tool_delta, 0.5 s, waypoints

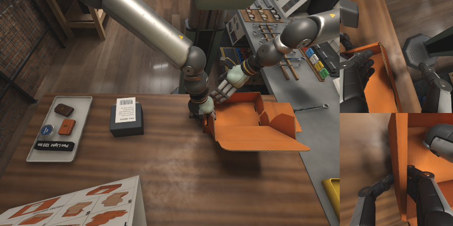R 153 586 328, 29 96 -2, 96 -29 -2, 3, tips 0 -12 143, 23 9 144, 0 9 144, -23 9 145. L 215 527 445, -43 89 15, 38 3 92, 100, tips 0 60 145, 23 -58 147, 0 -58 147, -23 -58 147. Base. Camera 612, 1 86 52, 100 -2 0

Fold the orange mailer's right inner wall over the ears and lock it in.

R500501504512501500497t500515494i500483491m500485492r500487494 L504499505502507500501t500500500i500499500m500500500r500500500 B500500500
